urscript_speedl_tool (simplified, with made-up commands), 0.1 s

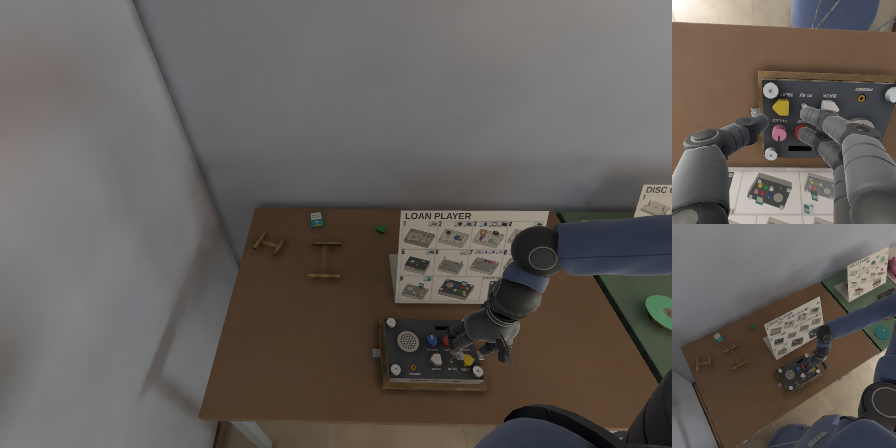R 335 807 315, -1 100 0, -100 -1 5, 40, tips 0 -32 177, 15 30 178, -15 31 178. Base. Camera 923, 0 74 68, 100 1 0

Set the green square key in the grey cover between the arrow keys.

speedl(in_tool([-0.102, 0.119, 0.003, 0.08, -0.01, 0.14]), a=5)
rq_move(185)
set_thumb([0.000, 0.000, 0.000])
set_index([0.000, 0.000, 0.000])
set_middle([0.000, 0.000, 0.000])
set_base([0.000, 0.000, 0.00])
